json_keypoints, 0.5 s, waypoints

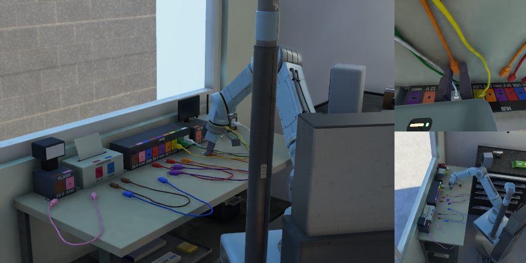R 644 155 14, 14 22 -97, -84 54 0, 14. Base. Camera -1134 526 651, 94 -17 -29, -18 -98 1
{"arm": {"points": [627.0, 129.1, 130.1, 658.2, 146.0, 14.1, 629.5, 164.5, 14.2]}, "base": [0.0, 0.0, 0.000]}

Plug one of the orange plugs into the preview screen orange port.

{"arm": {"points": [627.0, 125.5, 130.1, 652.3, 146.2, 14.1, 635.5, 157.1, 14.2]}}
